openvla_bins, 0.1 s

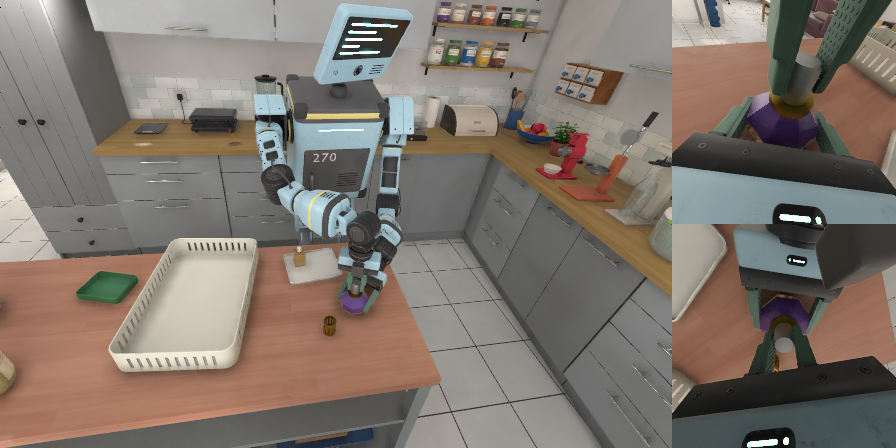R 59 182 898, -6 82 56, 98 15 -12, 25. L 52 237 930, -51 73 -45, -85 -34 41, 80. Base. Camera 744, 6 -82 -57

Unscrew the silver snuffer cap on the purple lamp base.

128 128 128 130 92 105 0 128 128 128 128 128 128 163 128 128 128
